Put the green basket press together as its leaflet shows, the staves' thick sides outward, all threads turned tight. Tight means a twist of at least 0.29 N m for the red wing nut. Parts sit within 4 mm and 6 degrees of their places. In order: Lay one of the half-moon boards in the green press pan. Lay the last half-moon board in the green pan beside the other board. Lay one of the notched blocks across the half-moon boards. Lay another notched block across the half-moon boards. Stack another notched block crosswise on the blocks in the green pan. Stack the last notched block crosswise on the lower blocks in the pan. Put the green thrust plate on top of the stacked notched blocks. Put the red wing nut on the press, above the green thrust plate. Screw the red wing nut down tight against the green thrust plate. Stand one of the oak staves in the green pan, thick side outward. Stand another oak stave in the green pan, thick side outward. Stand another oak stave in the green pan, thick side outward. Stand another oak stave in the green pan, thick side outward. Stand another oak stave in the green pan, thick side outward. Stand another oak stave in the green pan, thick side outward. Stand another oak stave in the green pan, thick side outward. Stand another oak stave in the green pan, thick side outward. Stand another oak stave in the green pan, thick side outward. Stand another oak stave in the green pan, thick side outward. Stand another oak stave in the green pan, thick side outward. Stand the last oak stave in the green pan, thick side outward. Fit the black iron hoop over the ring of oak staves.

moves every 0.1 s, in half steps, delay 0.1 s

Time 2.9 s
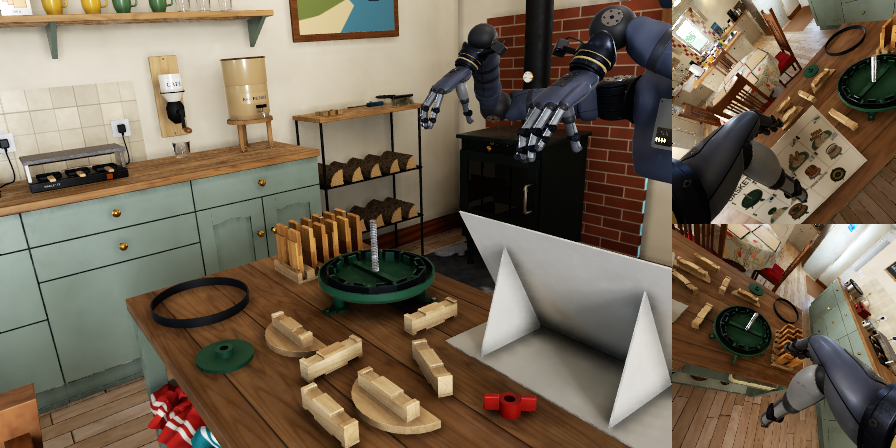C518 R566547584500600500405500469096t515488623i521606624m504606625r487607622l472604602e616547651 L587548476500600500595500531096t515512623i521394624m504394625r487393622l472396602e663534432

hold
R500496500 L500496500
R500484500e500484500 L500484500e500484500
R500468500e500468500 L500468500e500468500
R502454500e500456500 L502454502e500456500
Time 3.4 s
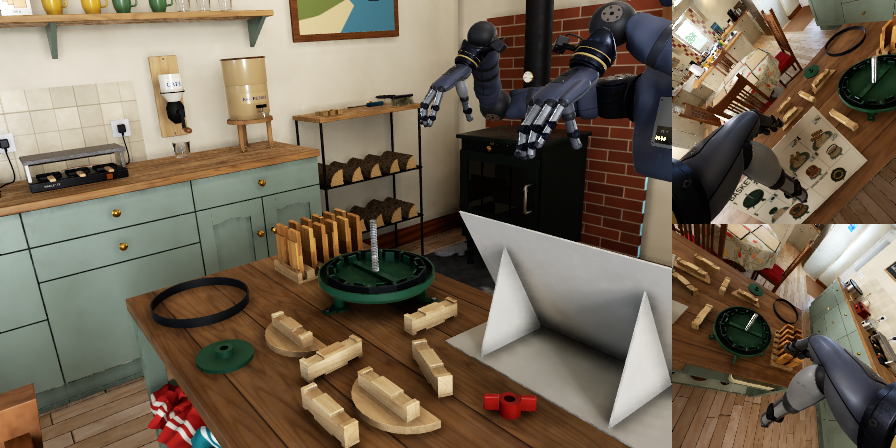C518 R566544584500600500405500469096t515488623i521606624m504606625r487607622l472604602e616544650 L587545476500600500595500531096t515512623i521394624m504394625r487393622l472396602e663530432

R502446500e497452496 L502446502e498452502
R502450500e498454498 L500450500e498454502
R500462500e500462500 L500462500e500462500
R498462500e500464500 L500464500e500462500
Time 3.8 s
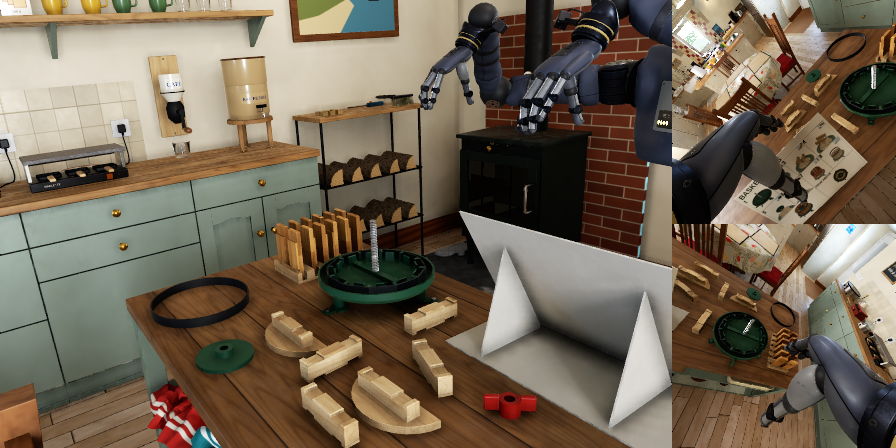C518 R567533584500600500405500469096t515488623i521606624m504606625r487607622l472604602e615534650 L587534476500600500595500531096t515512623i521394624m504394625r487393622l472396602e663521432

R500460500e500462500 L500460500e500462500
R502462500e500462500 L500462500e500464500
R502464500e500464500 L502464500e500464500
R500464500e500464500 L500464500e500464500
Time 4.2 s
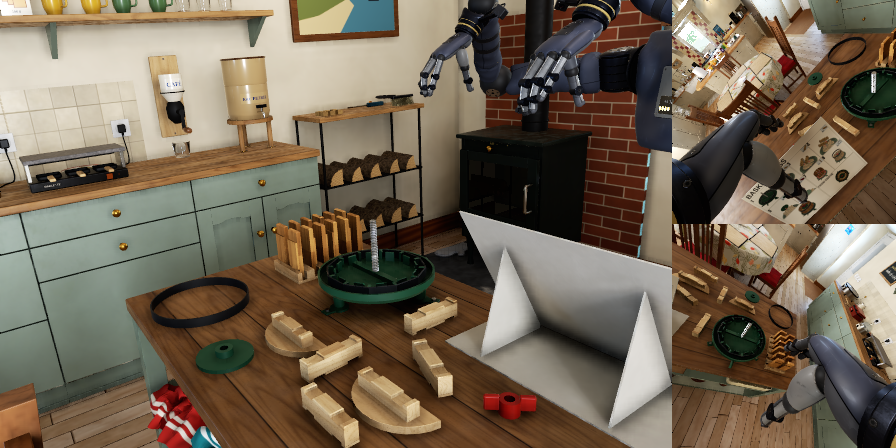C518 R567525584500600500405500469096t515488623i521606624m504606625r487607622l472604602e615526650 L587526476500600500595500531096t515512623i521394624m504394625r487393622l472396602e663513432

R498466500e500466502 L500466498e500464500
R500474500e503470504 L500474500e502470498
Re505480505 Le502482498
hold
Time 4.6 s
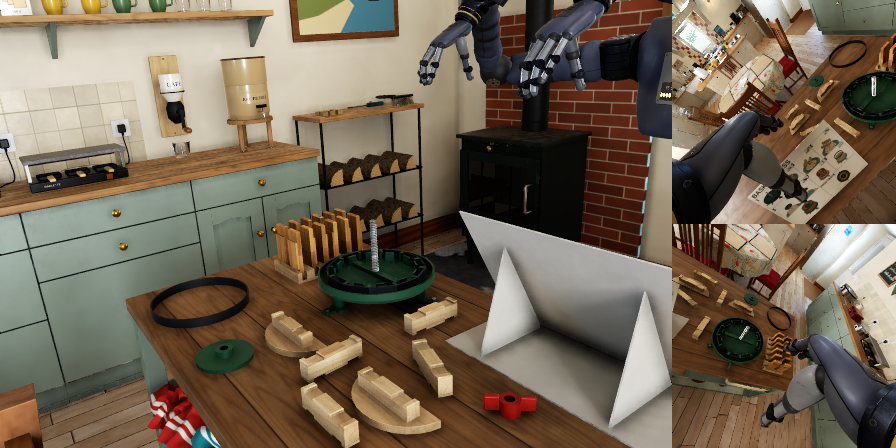C518 R567520584500600500405500469096t515488623i521606624m504606625r487607622l472604602e616520651 L587521476500600500595500531096t515512623i521394624m504394625r487393622l472396602e663506432

hold
hold
hold
R500498500 B500500499
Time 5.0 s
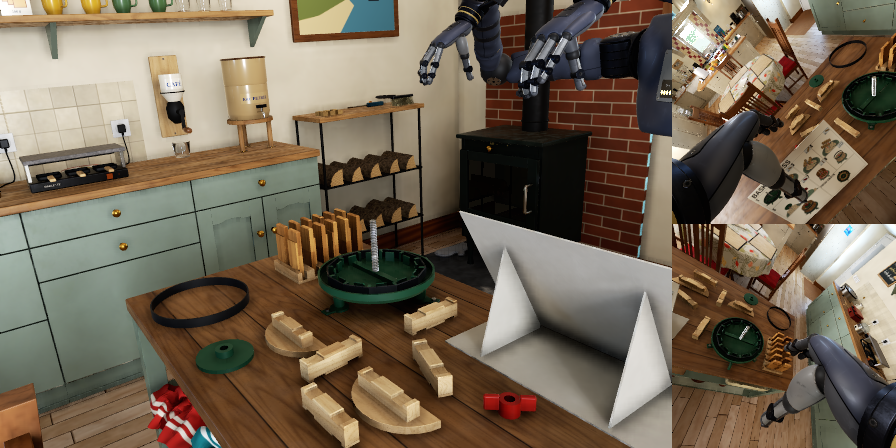C518 R566520584500600500405500469096t515488623i521606624m504606625r487607622l472604602e616520651 L587521476500600500595500531096t515512623i521394624m504394625r487393622l472396602e663506432

B500500489
B500500472
R501500506 L499498504 B500500454
B500500444
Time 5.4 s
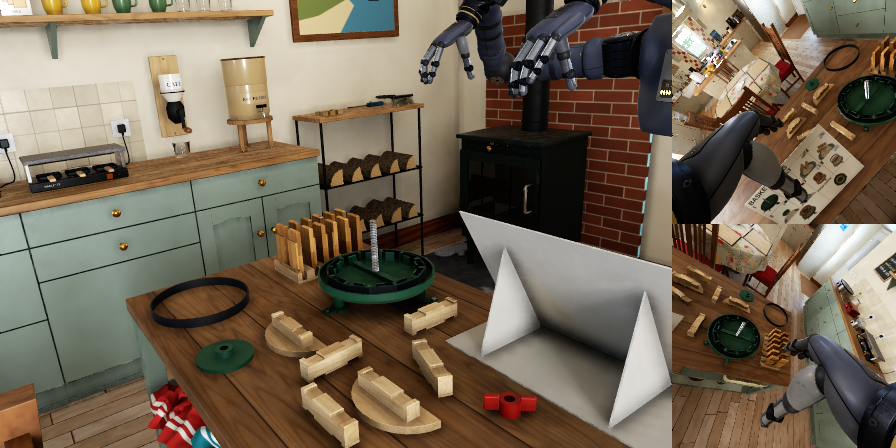C518 R569520595500600500403500476096t515488623i521606624m504606625r487607622l472604602e623520658 L582521485500600500597500524096t515512623i521394624m504394625r487393622l472396602e654506436

B500500441
B500500446
B500500459
B500500478
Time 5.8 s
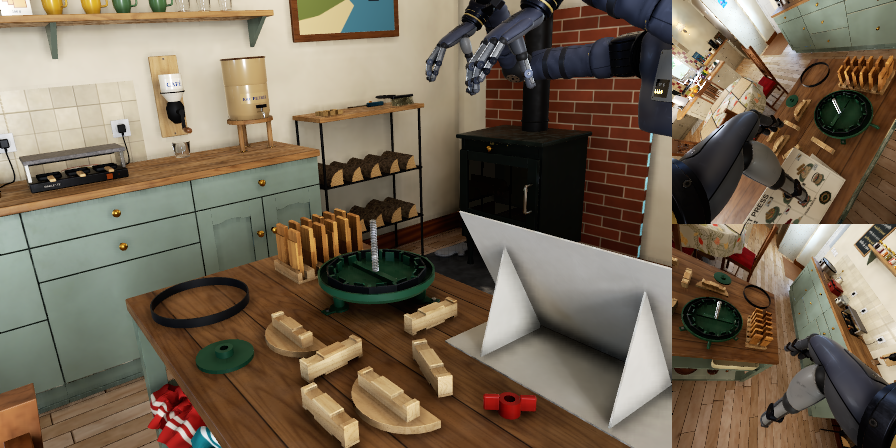C518 R578520619500600499400500492096t515488623i521606624m504606625r487607622l472604602e641520671 L573521508500600500600500508096t515512623i521394624m504394625r487393622l472396602e637506447

B504500494
R499498492 L501502492 B514500501
L497502494 B527500501
B540500500
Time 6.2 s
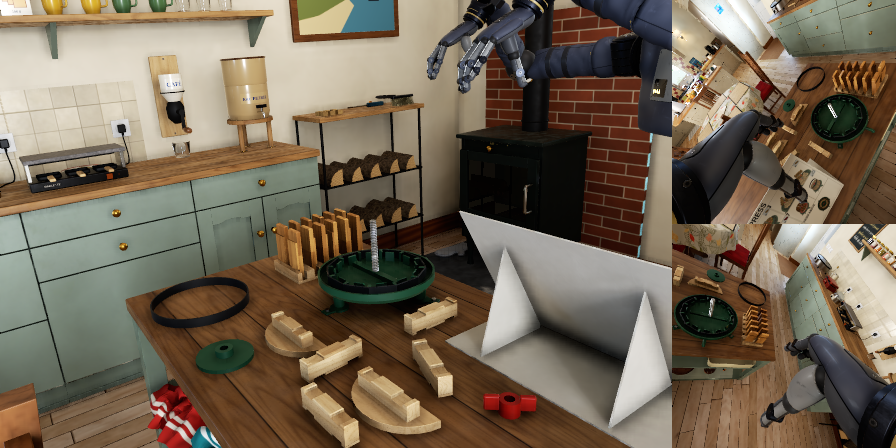C518 R574519619499600500400499493096t515488623i521606624m504606625r487607622l472604602e637520671 L568520508499600500600501507096t515512623i521394624m504394625r487393622l472396602e630506447

B550500499
R488506502 B557500499
B560500499
B559500499
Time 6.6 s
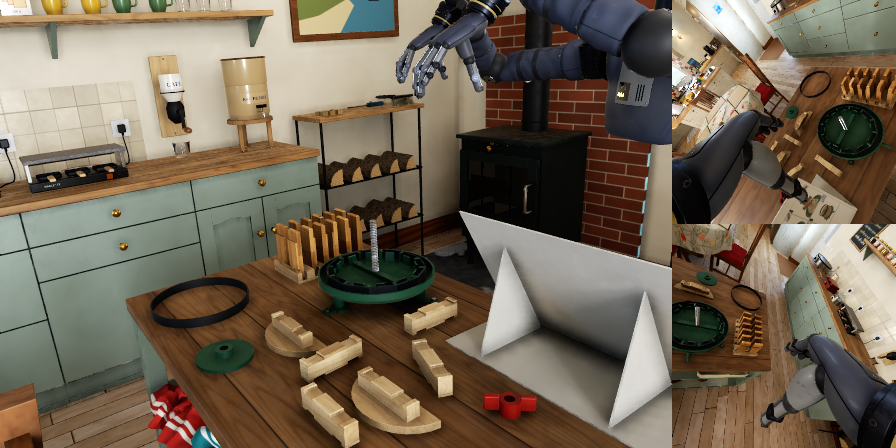C518 R549520618500600500400500493096t515488623i521606624m504606625r487607622l472604602e614520670 L543521507500600500600500507096t515512623i521394624m504394625r487393622l472396602e606506446

B555500499
B549500499
B539500500
B526500500
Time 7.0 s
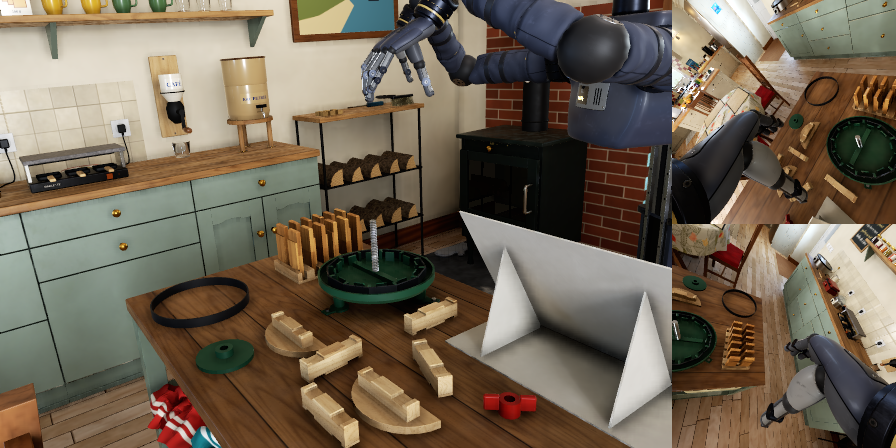C518 R528520616501600500400501493096t515488623i521606624m504606625r487607622l472604602e593520669 L521521506500600500600500507096t515512623i521394624m504394625r487393622l472396602e585506445

B512500500
B503500492
B499500477
R507496503 L507496503 B499500459
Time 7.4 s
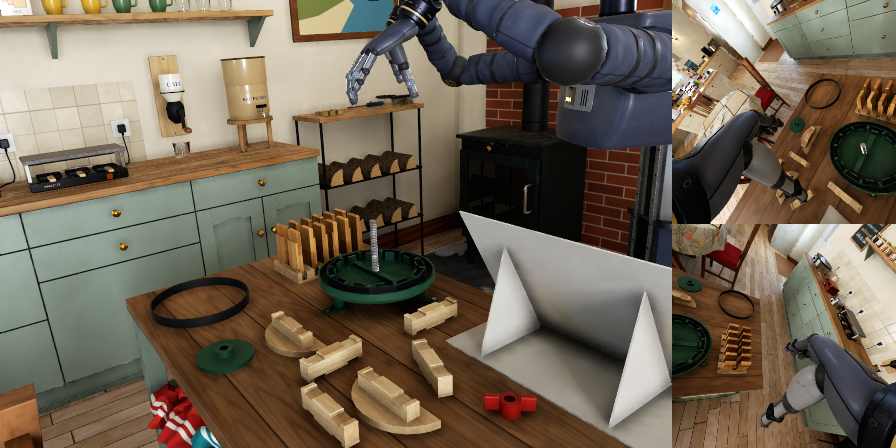C518 R528520619500600500400500496096t515488623i521606624m504606625r487607622l472604602e593520670 L518521509500600500600500504096t515512623i521394624m504394625r487393622l472396602e579506447

R499502508 L496502509 B500500445
B500500438
B500500438
R504498499 B500500445
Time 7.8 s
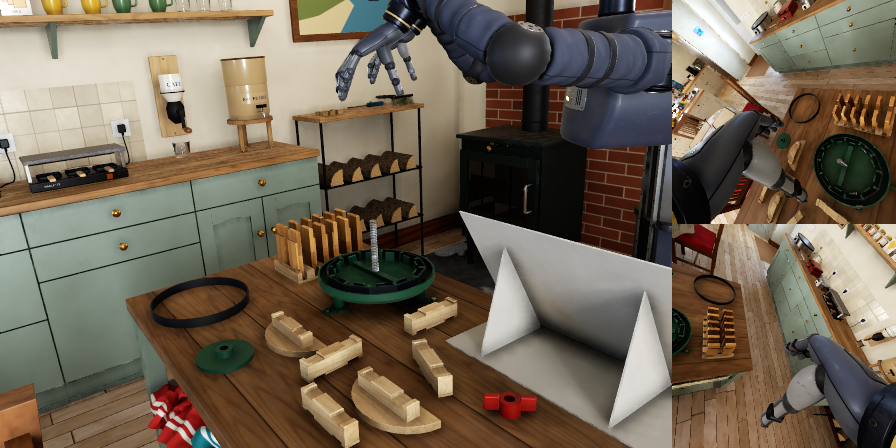C518 R541520643500600500401500514096t515488623i521606624m504606625r487607622l472604602e615520681 L513521536500600500599500487096t515512623i521394624m504394625r487393622l472396602e563506463

B500500459
R501498494 L503498493 B500500477
hold
R493500493 L495502493
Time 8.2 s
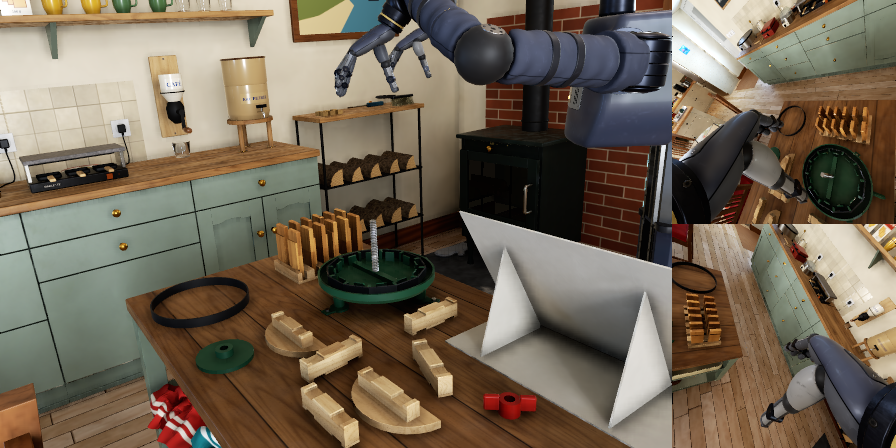C518 R550520653500600499402500522096t515488623i521606624m504606625r487607622l472604602e626520684 L513521549500600500598500478096t515512623i521394624m504394625r487393622l472396602e556506472

hold
hold
hold
hold
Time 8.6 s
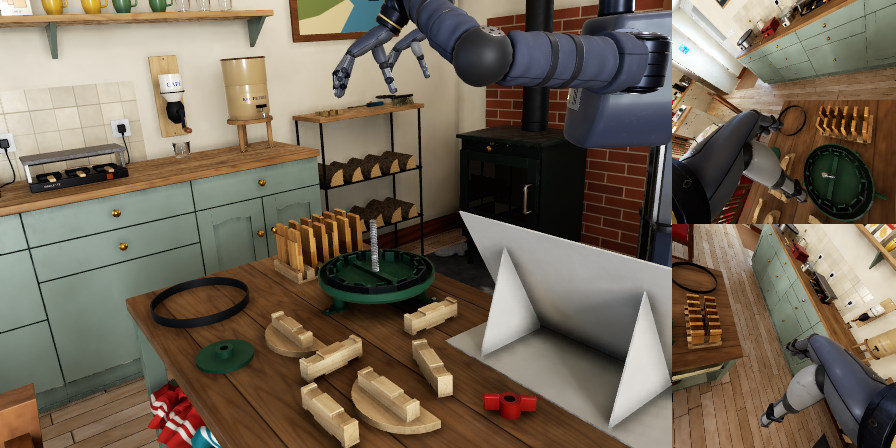C518 R550520652500600500402500521096t515488623i521606624m504606625r487607622l472604602e626520684 L513521547500600500598500479096t515512623i521394624m504394625r487393622l472396602e556506471

hold
hold
hold
hold
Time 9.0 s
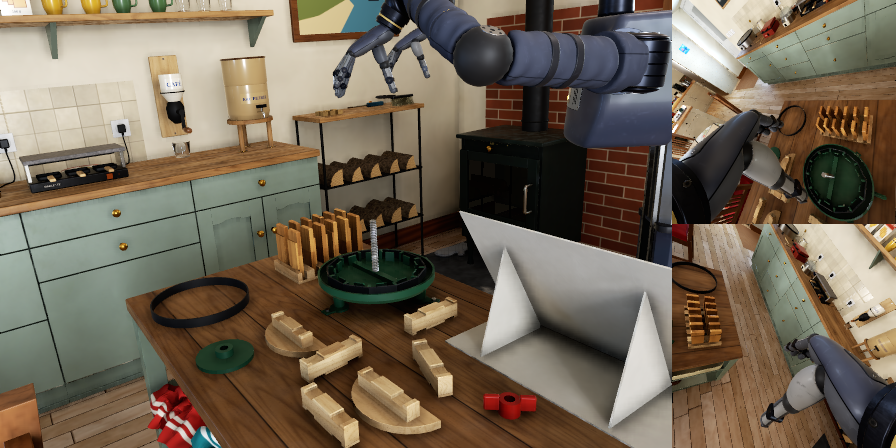C518 R549520652500600500402500521096t515488623i521606624m504606625r487607622l472604602e626520684 L513521547500600500598500479096t515512623i521394624m504394625r487393622l472396602e556506471

hold
Li501500500r500508501l500501501
Li502500500m501500500r500538496l502520507
Li502500500m502500500r502563471l505552498
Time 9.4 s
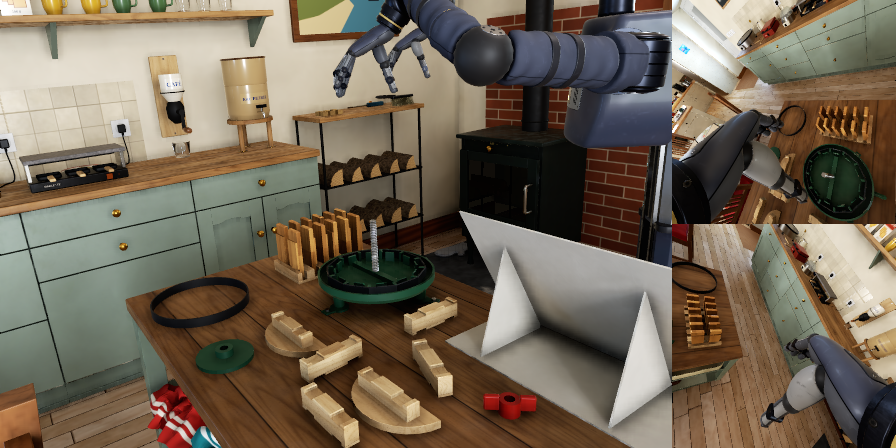C518 R550520652500600500402500521096t515488623i521606624m504606625r487607622l472604602e626520684 L513521548500600500598500479096t515512623i522395624m504394625r487407623l472401605e556506471

Lr502553450l507562471
Lr502526452l505541452
Lr501505473l502513464
Ll500501485
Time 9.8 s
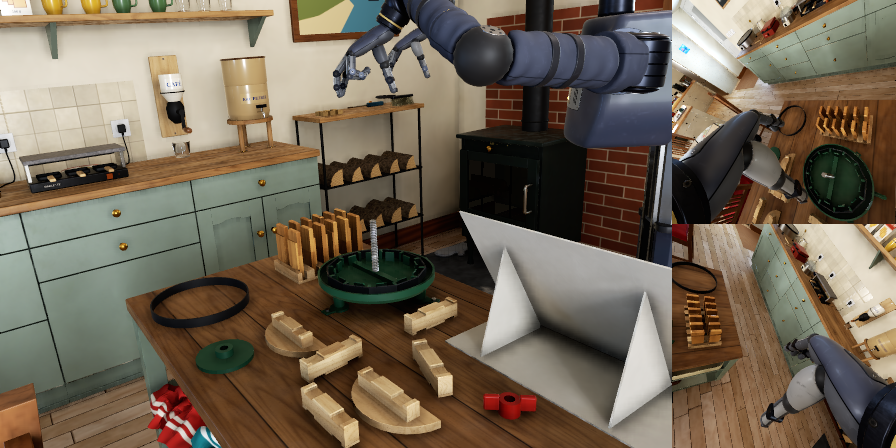C518 R550520652500600500402500521096t515488623i521606624m504606625r487607622l472604602e626520684 L513521548500600500598500479096t515512623i523394624m506394625r490460569l478462565e556506471

Ll501500498
L500508490500498500500t500492501i501511501m500508500r500500498l501499496
L501524471500494500500t500488501i501515501m500512500
L501542447500490500500t500488501i500513500m500512500
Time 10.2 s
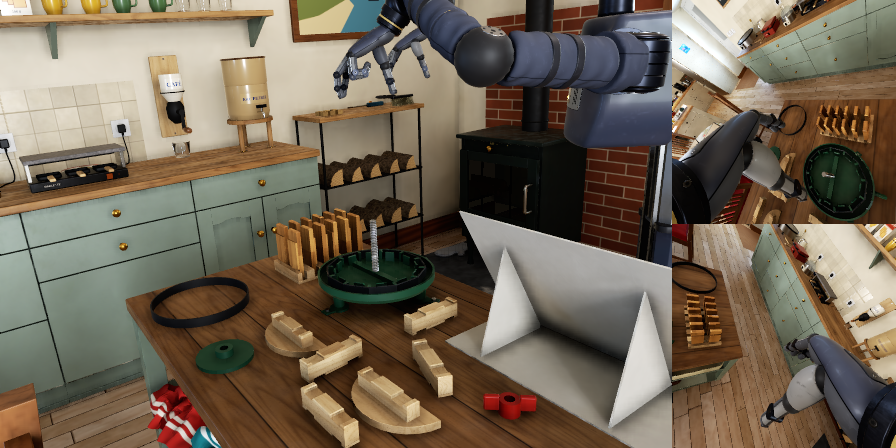C518 R550520652500600500402500521096t515488623i521606624m504606625r487607622l472604602e626520684 L513523545500600500598500481087t515505624i524405626m506401625r490460566l479461560e557508469

L499556427500488500500t500488500i500511500m500512500l500500499
L499564417500486500500t500487500i500512500m500512500
L499566415500484500500t500487500i500513500m500512500
L499566417500484500500t500489500i500505500m500511500
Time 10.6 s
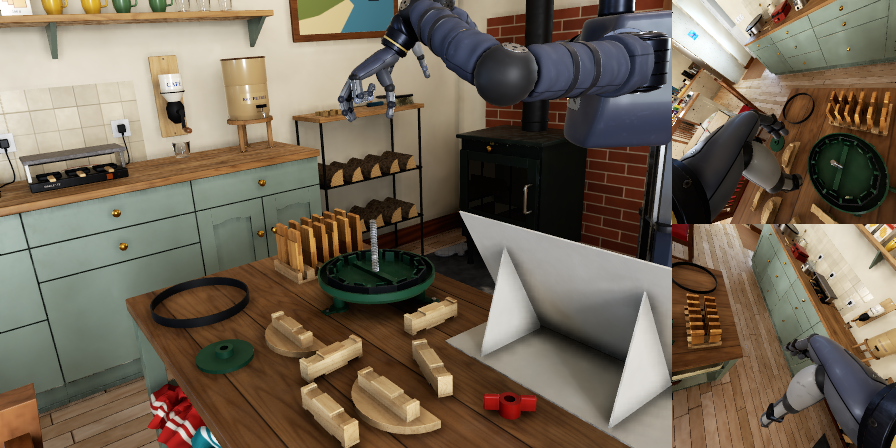C518 R549520652500600500402500521096t515488623i521606624m504606625r487607622l472604602e626520684 L513536528500600500600500491056t515490624i524420625m506416625r490460566l479461560e564516454

L501568416500484500500t500496500i500504500m500505500
L501568416500484500500t500497500m500504500e551520436
L499566415500484498500t500499500e554512437
L499566415500484500500t500490499i499506499m500506499r500499498l500500498
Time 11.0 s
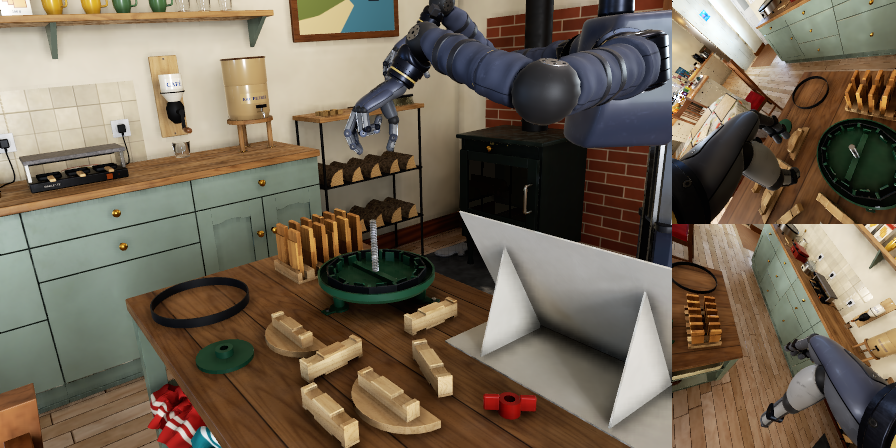C518 R550520652500600500402500521096t515488623i521606624m504606625r487607622l472604602e626520684 L513551510500600500600500503046t515484624i524424625m506423625r490460566l479461560e575521441

L501568416500484500500t500498500i500502500m500502500r500499500l501500500
L499566417500484500500i500499500m501500500r500500501l500500501
L499566415500484500500t500504500l500500501
L501566414500484500500t500502500
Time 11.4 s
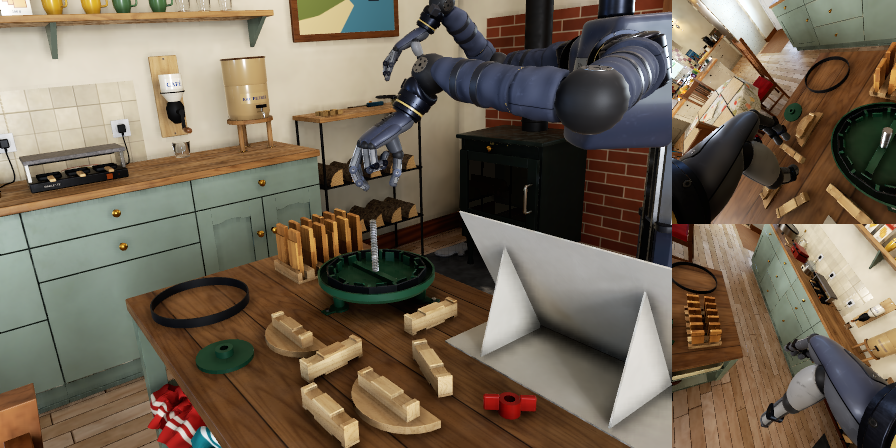C518 R549520652500600500402500521096t515488623i521606624m504606625r487607622l472604602e625520684 L513565492500600500599500514042t515482624i524425625m507424625r490460566l479461560e587523431

L501568416500484500500m500499500
L499568417498484500500
L499568417498484500500
L499566417500484500500
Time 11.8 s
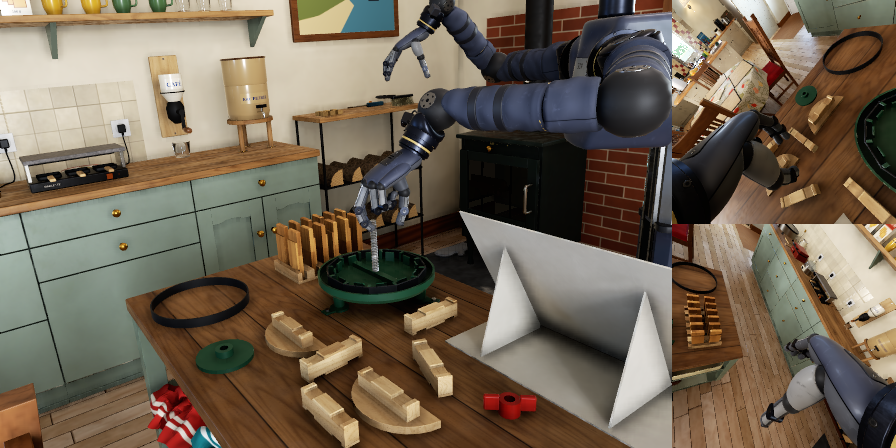C518 R550520652500600500402500521096t515488623i521606624m504606625r487607622l472604602e625520684 L513580474500600500597500526044t515483624i524424625m507424625r490460566l478461560e596524425

L499566415500484500500
L501566414500484500500
L501566416500486502500
L499568417500484502500
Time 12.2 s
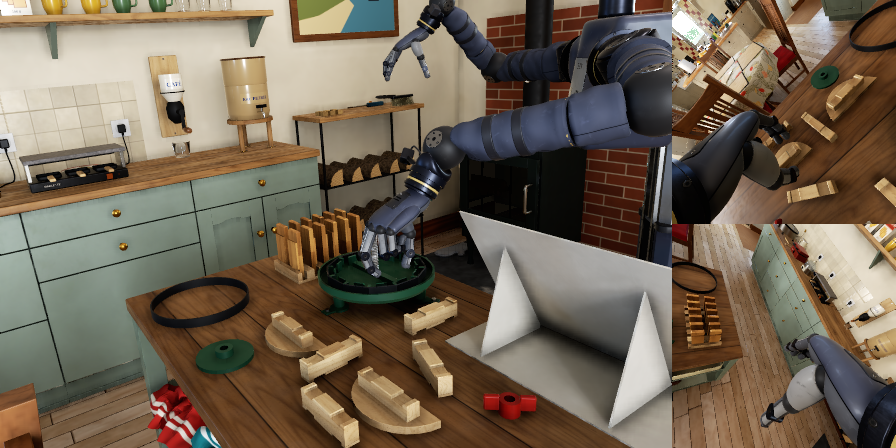C518 R550520652500600500402500521096t515488623i521606624m504606625r487607622l472604602e625520684 L513594456500600500593500537044t515483624i524424625m507424625r490460566l478461560e602524422

L499568417500484500500e508498497
L499566417500484500500
L499566415498484500500
L501568416498484500500
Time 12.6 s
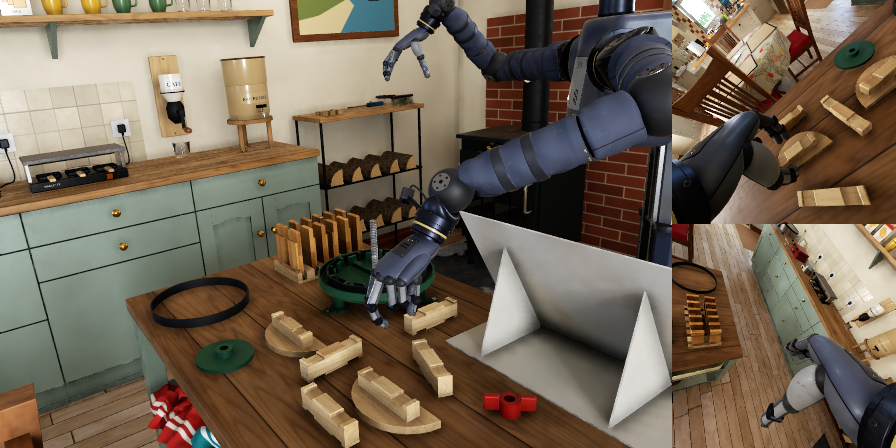C518 R550520652500600500402500521096t515488623i521606624m504606625r487607622l472604602e625520684 L513609438500600500588500548044t515483624i524424625m507424625r490460566l478461560e602525422

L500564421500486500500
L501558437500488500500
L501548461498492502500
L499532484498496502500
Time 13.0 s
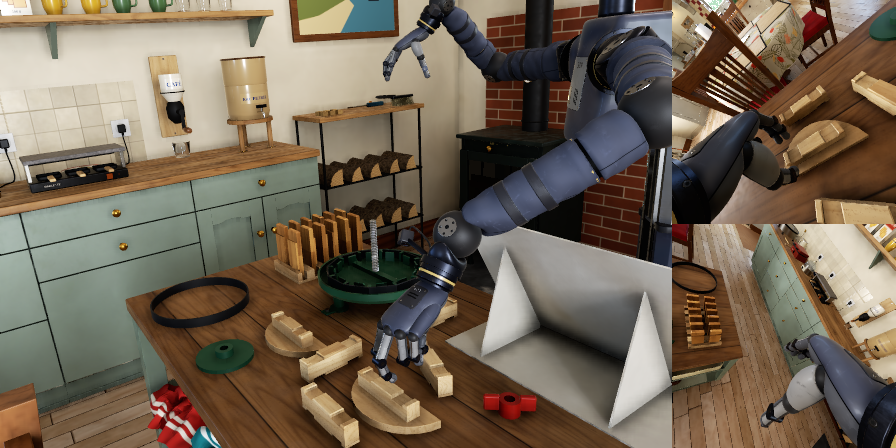C518 R549520652500600500402500521096t515488623i521606624m504606625r487607622l472604602e625520684 L514622424500600500584500555044t515483624i524424625m507424625r490460566l478461560e600529424

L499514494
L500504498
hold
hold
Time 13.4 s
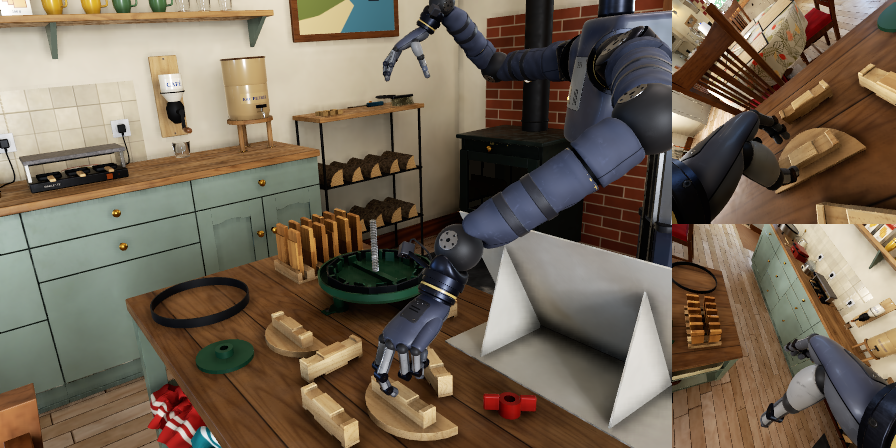C518 R550520652500600500402500521096t515488623i521606624m504606625r487607622l472604602e625520684 L514624423500600500583500556044t515483624i524424625m507424625r490460566l478461560e600530424

hold
hold
L511492492
L519486482
